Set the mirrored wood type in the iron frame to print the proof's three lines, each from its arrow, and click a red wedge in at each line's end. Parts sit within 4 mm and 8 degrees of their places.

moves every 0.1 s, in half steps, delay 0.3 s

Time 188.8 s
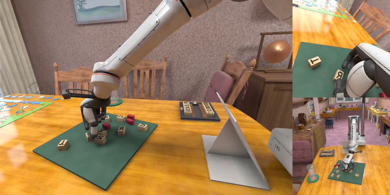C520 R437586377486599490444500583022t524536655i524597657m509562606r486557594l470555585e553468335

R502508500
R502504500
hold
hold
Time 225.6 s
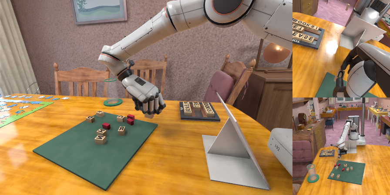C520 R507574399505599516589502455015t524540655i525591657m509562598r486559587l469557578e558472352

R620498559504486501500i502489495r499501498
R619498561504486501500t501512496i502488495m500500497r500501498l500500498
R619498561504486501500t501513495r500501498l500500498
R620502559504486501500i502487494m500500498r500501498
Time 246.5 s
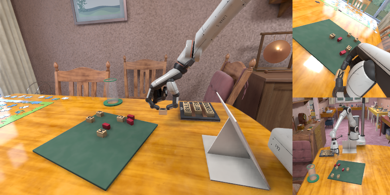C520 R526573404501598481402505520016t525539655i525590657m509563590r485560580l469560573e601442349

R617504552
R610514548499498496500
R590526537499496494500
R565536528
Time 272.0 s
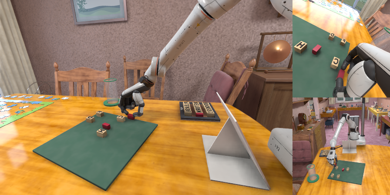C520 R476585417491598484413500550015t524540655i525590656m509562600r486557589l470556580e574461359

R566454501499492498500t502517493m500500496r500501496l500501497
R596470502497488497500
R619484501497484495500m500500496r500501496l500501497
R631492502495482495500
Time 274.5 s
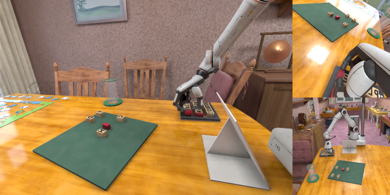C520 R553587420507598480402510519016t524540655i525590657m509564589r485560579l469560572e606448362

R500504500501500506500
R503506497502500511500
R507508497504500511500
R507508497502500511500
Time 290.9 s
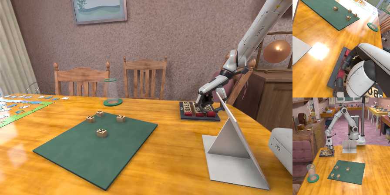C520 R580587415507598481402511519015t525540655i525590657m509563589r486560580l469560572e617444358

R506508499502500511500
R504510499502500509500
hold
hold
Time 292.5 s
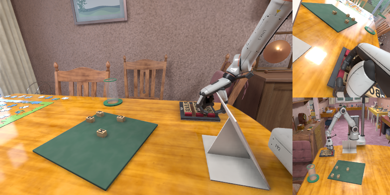C520 R580589415499599483402502519016t524540655i525590657m509563589r486560580l469560572e619445361

R501492502500498500500m500499508r500498509l501497507
R503488503500496502500m500501510r500498508l500498504
Rm500500509l501498507
Rm500500508r500500503l501499506
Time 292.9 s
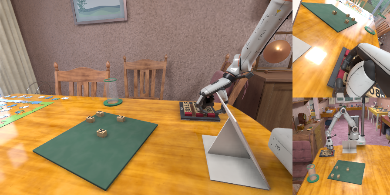C520 R581589415499599483402502518020t524537655i524596657m509562595r486558586l469557577e619445361

Rr500500503
Rr500500503
Rt500503500i500497500m500500501r500500504l501499502
Rt500509500i501491500
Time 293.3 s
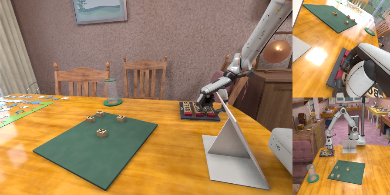C520 R581588416498599483402501517021t524537655i524596657m509562604r486557590l469556583e619445361

Rt500512500i501488500
R499498498i501488500
Rt500506499i501494499
Rt500505499i501496499
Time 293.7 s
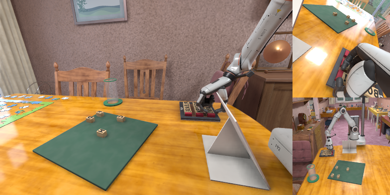C520 R581588416498598483402501517009t524545655i525588657m509562605r486557594l470555585e619445361

R500502500t500497498i501495498m500500499r500500499l500501499
R500510500t500497500i500499500m500500501r500499500
R500518498t500498500m500500501
R500520498t500506499i500497499m500500498r500500498l500500498
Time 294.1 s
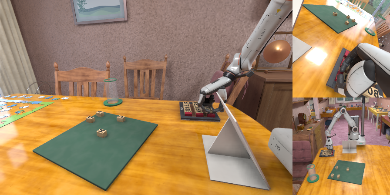C520 R581588416498599483402501517000t525550654i526579656m509562605r486557593l470555585e619446361

R499526496t501510498i501493497m500499495r500500496l501500496
R499532494t501511497i501491496r500500496l501501496
R499534494t501508498i501494498m500500495r500500496l501501496
R499532494t500504501m500500495r500500496l501501497
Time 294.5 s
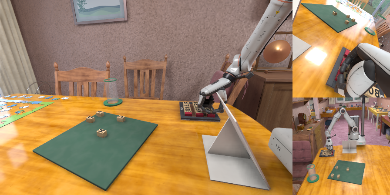C520 R581590416498599483402501518000t525553651i527577653m509561603r486557592l470556582e619447363

Ri500498501r500501496l501501497
Rm500500496r500501496l500501497
Rm500500496r500501496l500501497
R499528494t500503502l499500498
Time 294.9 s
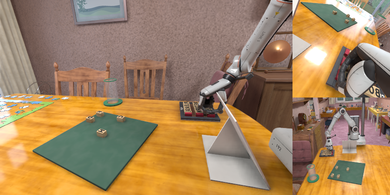C520 R581591416498599484402501518000t526556649i527574651m509561597r486557586l470557578e619447363

R499516494t499501503i499502503m500500501r500500501l501499501
R499502494t499496504i498507504m500498505r500499503l500500504
R497490493t499492505i498511505m499501510r500499508l500499505
R499484496t499491504i498511504m499501508r500500507
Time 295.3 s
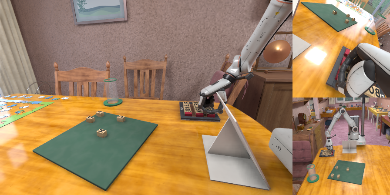C520 R581590416498599484402501518000t526556650i527574652m510561593r486558583l469558575e619447363

R499486498i499508503r500500506l500500502
Rt500498501i500502501m500501503l500500502
Rm500501503r500500502l500500502
Rl500500502
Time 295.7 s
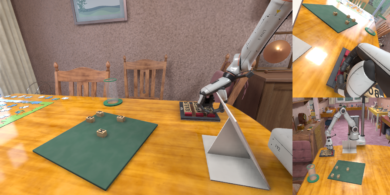C520 R581588416498599483402501517005t524548654i525587657m509561603r486557592l469557581e619445361

Rt500498500i499501500l501500502
Rt500493499i499507499
R500500498t500491500i499509499l501499501
R500504498l500499501
R500508498l500499501
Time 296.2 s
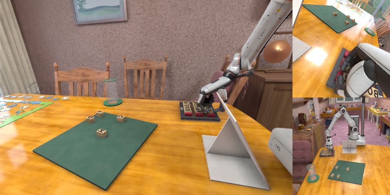C520 R581588416498598483402501517009t524545655i525589657m509562606r486557594l470557583e619445361

R500510500
R500508500
R500504498
hold
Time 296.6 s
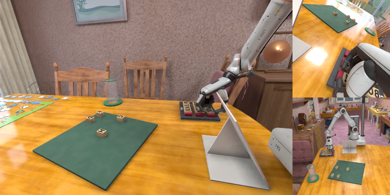C520 R581589416498598483402501517020t524538655i524596656m509562606r486557594l470556584e619446362

hold
Ri499500501
Rt500505500i500498501
Rt500507500i500496501
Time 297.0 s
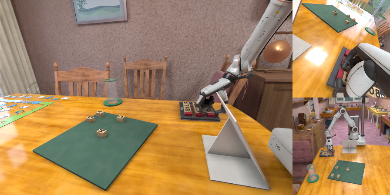C520 R581590416498599483402501517020t524538655i524595656m509562606r486557594l470556585e619446362

Rt500505500i501495500
Rt500498500i501494500
Rt500500498i500497498m500500499
Rt500507496i501492496m500500496r499501497l501500497
R500500498502500500500t500505498i500496498m500499495r500500496
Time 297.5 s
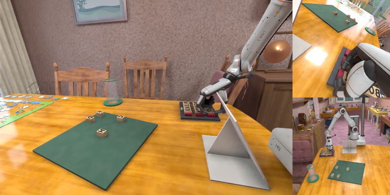C520 R581590416498599483402501517015t524540655i525591657m509562606r486557594l470556585e619446362

R500496498t501506498i501495498m500500495r500500496l501501496
R500494498i501494498m500500496r500501496l500501497
Rt501507498i501493497m500501497l500501497
Rt500508497i501492497m500500497r500501497
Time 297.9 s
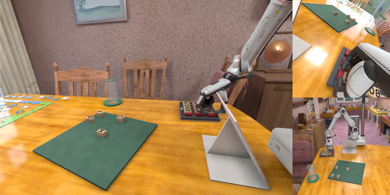C520 R581590416498599484402501517014t524541655i525591657m509562600r486557590l470556581e619446362

hold
Rt501509497i502490496m500500498r499501498l500500498
Rt501507498i501492497l500500499
Rt500503499i500498499m500500501r500501500
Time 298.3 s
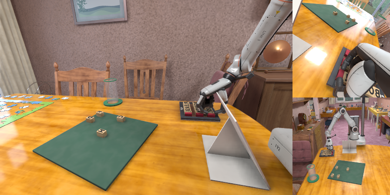C520 R581590416498599484402501517014t524541655i524591657m509562596r486558586l470557578e619446362

Rt500499500i500501500m500500501r501499501l500500501
Rt500498500i500502500
R500496500t500497500i500503500
Rt499497500i499505500m500500503r500500502l501500502
R500496498t500498500m500500506r499500503l501499504
R499492498i500502499m500500506r499501505l501498504
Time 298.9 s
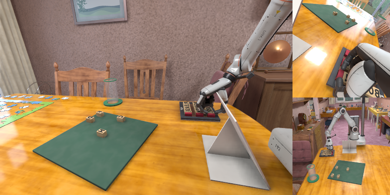C520 R581589416498599484402501517017t524539655i524593657m509562597r487557586l469557578e619446362

R499488498m500500505r500500503l501499504
R500490498r500500503l500500502
Rm500500502r500499502l500500502
hold
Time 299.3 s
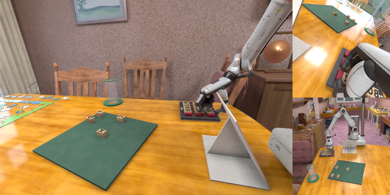C520 R581588416498599484402501517021t524537655i524596656m509562603r486558591l470555583e619445361

Rr500500501
R498496500t499497499i499503500
R499484498t498492505i498508506
R500468498t495489514i497513516
R500448498t498486519i498515520
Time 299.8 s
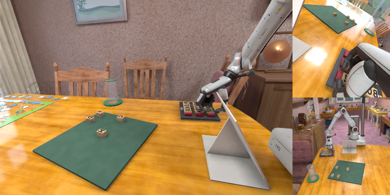C520 R581587416498599484402501518022t524536655i524597656m509562605r486557593l470555585e619445360

R500432498t502483515i500512512
R505428495t502483507i501515505
R512434493t501484502i500517501
R519432490t499483501i500516501
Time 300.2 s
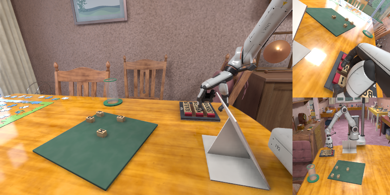C520 R581575416498599484402501518052t522516676i521617677m509562605r486557593l470555585e620441353

R526428486t500482500i500513501
R536446480t500486500i501511500
R542472477t499488498i500511498
R533496481i500508498
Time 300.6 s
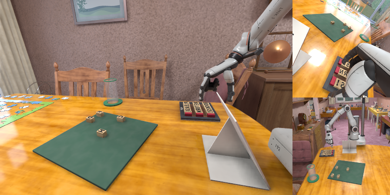C520 R585562414498599485402500518082t522496677i521637679m509562605r486557593l470555585e621436341

R519510488
R508512494
hold
hold
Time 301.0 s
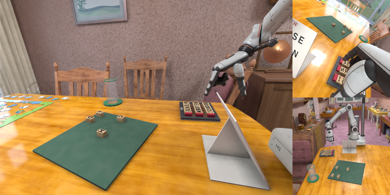C520 R592559410498599484402500518099t521484675i522648676m509562605r486557593l470555585e623435337

hold
hold
hold
hold
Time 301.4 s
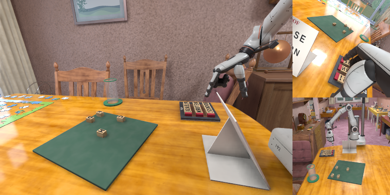C520 R592560410498599484402501518100t521484675i522648676m509562605r486557593l470555585e623435337

hold
hold
hold
hold
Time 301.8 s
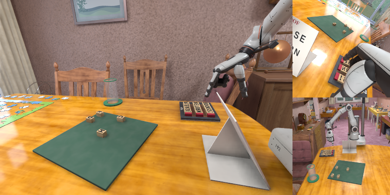C520 R592560410498599484402501517100t521484675i522648676m509562605r486557593l470555585e623435337

hold
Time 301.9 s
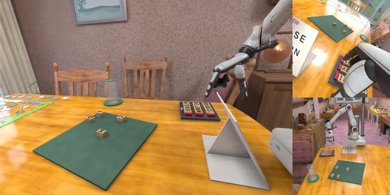C520 R592560410498599484402501517100t521484675i522648676m509562605r486557593l470555585e623435337

hold
hold
hold
hold
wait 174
done
